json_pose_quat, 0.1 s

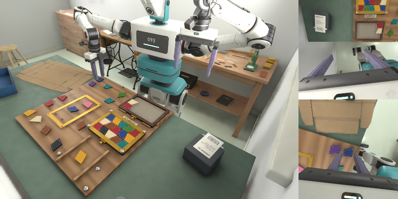R 320 -271 46, 0 -1 -100, -100 -1 0, 47. L 330 300 261, 0 0 -100, 0 -100 0, 128. Base. Camera 988 476 602, -69 -39 -61, -51 86 2
{"right": {"position": [0.320, -0.271, 0.046], "rotation": [0.004, 0.712, -0.702, 0.001], "gripper": 0.047}, "left": {"position": [0.330, 0.300, 0.261], "rotation": [0.000, 1.000, 0.001, 0.000], "gripper": 0.128}, "base": [0.000, 0.000, 0.000]}

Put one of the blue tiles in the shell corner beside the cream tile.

{"right": {"position": [0.321, -0.271, 0.036], "gripper": 0.044}}
